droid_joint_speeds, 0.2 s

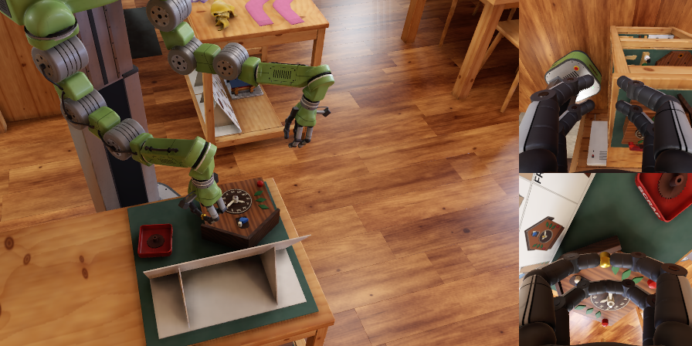R joints -7 15 52 50 114 158 -65, 579 -122 148, 0 5 -100, -100 -8 0, 8, tips 19 -12 130, 18 12 131, -18 5 130, -18 -5 130. L joints 18 18 69 15 129 149 -108, 550 310 143, -14 -21 -97, 85 -52 -1, 27, tips 18 21 146, 18 -22 146, -18 -22 146, -18 22 146. Torso joints 685. Base. Camera 1287 -717 1277, -45 53 -72, 74 68 3

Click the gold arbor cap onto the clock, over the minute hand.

[-0.17, 0.10, -0.23, 0.21, -0.11, 0.10, 0.73, 1.00, 0.000, 0.000, 0.000, 0.000, 0.000, 0.000, 0.000, 0.000, 0.000, 0.000, 0.000, 0.000, 0.00, 0.00, 0.00, 0.00, 0.00, 0.00, 0.00, 0.78, 0.000, 0.000, 0.000, 0.000, 0.000, 0.000, 0.000, 0.000, 0.000, 0.000, 0.000, 0.000, 0.000, 0.000, 0.000, 0.00]
